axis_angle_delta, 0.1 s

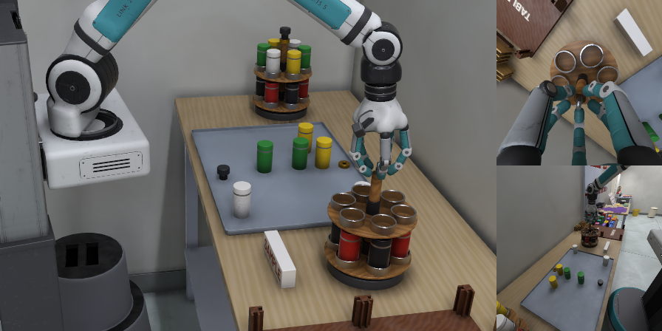R 583 -285 241, 7 -6 -100, 31 95 -4, 30, tips 0 -23 147, 22 -7 147, 13 18 146, -14 19 147, -22 -7 147. Base. Camera -131 -1327 873, 34 82 -46, 93 -37 3

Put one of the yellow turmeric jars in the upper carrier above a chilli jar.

position: 0.1 0.5 4.2; rotation: 0.39 0.92 0.02 0.1; gripper: 3.0; index: 0.0 0.0 0.0; middle: 0.0 0.0 0.0; ring: 0.0 0.0 0.0; little: 0.0 0.0 0.0
base: 0.0 0.0 0.0
